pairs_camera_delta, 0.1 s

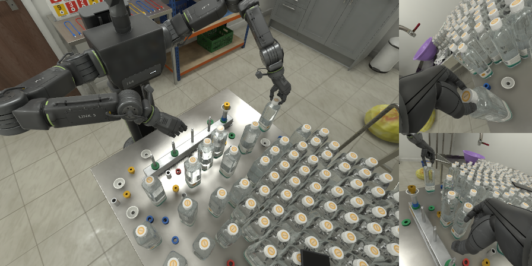R -81 -22 711, 13 21 97, 92 33 -20, 28, tips 13 11 105, 13 67 105, 5 37 62, -8 34 56, -18 33 50. L 336 -142 865, -3 57 82, -76 -55 35, 14, tips 13 -21 105, 12 -57 105, 6 -38 53, -9 -35 47, -18 -35 43. Base. Camera 823, 3 -57 -82

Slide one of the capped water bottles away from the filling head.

R: position x=+0 y=+0 z=+0 grip=+1 thumb thumb_x=+0 thumb_y=+0 thumb_z=+0 index index_x=+0 index_y=+0 index_z=+0 middle middle_x=+0 middle_y=+0 middle_z=-1 ring ring_x=+0 ring_y=+0 ring_z=-1 little little_x=+0 little_y=+0 little_z=+0 | L: position x=-1 y=+0 z=+0 rotation rx=+0.0 ry=+0.0 rz=+0.0 grip=-13 thumb thumb_x=+1 thumb_y=-20 thumb_z=-6 index index_x=+3 index_y=+20 index_z=-6 middle middle_x=+0 middle_y=+0 middle_z=+0 ring ring_x=+0 ring_y=+0 ring_z=+0 little little_x=+0 little_y=+0 little_z=+0
